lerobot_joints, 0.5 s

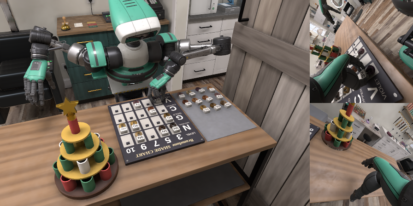R joints 79 131 -32 129 106 -73 35, 367 -436 1023, 1 -1 -100, 92 -38 1, 96, tips 15 -12 123, 21 106 124, 4 106 125, -13 107 122, -28 104 102. L joints 126 58 -92 135 106 -54 -18, 388 34 896, 18 -1 -98, 2 100 -1, 26, tips 15 -25 124, 24 -66 126, 6 -65 126, -10 -43 56, -22 -42 51. Torso joints 116. Base. Camera 1183 -271 1503, -75 28 -60, 35 94 0
{"right_j1.pos": 79.4, "right_j2.pos": 130.9, "right_j3.pos": -32.0, "right_j4.pos": 128.9, "right_j5.pos": 106.1, "right_j6.pos": -72.6, "right_j7.pos": 35.3, "right_grip.pos": 100, "right_thumb_x.pos": 15.0, "right_thumb_y.pos": -12.0, "right_thumb_z.pos": 123.1, "right_index_x.pos": 21.1, "right_index_y.pos": 105.6, "right_index_z.pos": 124.2, "right_middle_x.pos": 4.0, "right_middle_y.pos": 106.3, "right_middle_z.pos": 125.3, "right_ring_x.pos": -12.5, "right_ring_y.pos": 106.7, "right_ring_z.pos": 121.6, "right_little_x.pos": -28.2, "right_little_y.pos": 104.4, "right_little_z.pos": 102.2, "left_j1.pos": 125.5, "left_j2.pos": 58.1, "left_j3.pos": -92.4, "left_j4.pos": 135.0, "left_j5.pos": 106.1, "left_j6.pos": -53.7, "left_j7.pos": -17.7, "left_grip.pos": 27, "left_thumb_x.pos": 14.8, "left_thumb_y.pos": -24.8, "left_thumb_z.pos": 124.3, "left_index_x.pos": 23.5, "left_index_y.pos": -65.7, "left_index_z.pos": 126.0, "left_middle_x.pos": 6.1, "left_middle_y.pos": -65.4, "left_middle_z.pos": 126.1, "left_ring_x.pos": -10.2, "left_ring_y.pos": -42.7, "left_ring_z.pos": 56.1, "left_little_x.pos": -21.9, "left_little_y.pos": -41.9, "left_little_z.pos": 50.7, "t1.pos": 115.9, "forward.pos": 0.0, "left.pos": 0.0, "turn_left.pos": 0.0}

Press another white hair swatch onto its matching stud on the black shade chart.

{"right_j1.pos": 79.4, "right_j2.pos": 130.9, "right_j3.pos": -32.0, "right_j4.pos": 128.9, "right_j5.pos": 106.1, "right_j6.pos": -72.6, "right_j7.pos": 35.3, "right_grip.pos": 100, "right_thumb_x.pos": 14.9, "right_thumb_y.pos": -12.0, "right_thumb_z.pos": 123.1, "right_index_x.pos": 21.1, "right_index_y.pos": 105.6, "right_index_z.pos": 124.2, "right_middle_x.pos": 3.9, "right_middle_y.pos": 106.3, "right_middle_z.pos": 125.3, "right_ring_x.pos": -12.6, "right_ring_y.pos": 106.7, "right_ring_z.pos": 121.6, "right_little_x.pos": -28.2, "right_little_y.pos": 104.3, "right_little_z.pos": 102.2, "left_j1.pos": 127.5, "left_j2.pos": 56.4, "left_j3.pos": -90.6, "left_j4.pos": 133.5, "left_j5.pos": 108.4, "left_j6.pos": -57.3, "left_j7.pos": -16.9, "left_grip.pos": 39, "left_thumb_x.pos": 14.7, "left_thumb_y.pos": -20.4, "left_thumb_z.pos": 124.3, "left_index_x.pos": 23.5, "left_index_y.pos": -72.1, "left_index_z.pos": 125.6, "left_middle_x.pos": 6.1, "left_middle_y.pos": -72.8, "left_middle_z.pos": 125.6, "left_ring_x.pos": -10.2, "left_ring_y.pos": -40.7, "left_ring_z.pos": 62.1, "left_little_x.pos": -21.9, "left_little_y.pos": -40.9, "left_little_z.pos": 53.7, "t1.pos": 115.9, "forward.pos": 0.0, "left.pos": 0.2, "turn_left.pos": 0.0}
